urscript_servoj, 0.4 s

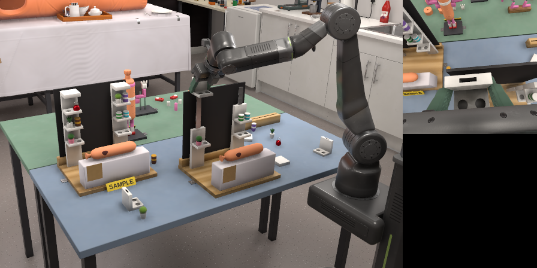R joints -59 26 77 -36 61 74, 494 395 1096, 60 -1 -80, -2 -100 0, 57. Torso joints 383. Base. Camera -827 1280 1607, 76 -52 -40, -55 -83 3
servoj([-1.0294, 0.4593, 1.3472, -0.6345, 1.0696, 1.2844])
rq_move(123)
set_torso([0.383])
set_base([0.000, 0.000, 0.0000])

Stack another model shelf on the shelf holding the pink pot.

servoj([-1.0278, 0.4658, 1.3541, -0.6287, 1.0607, 1.2870])
rq_move(141)
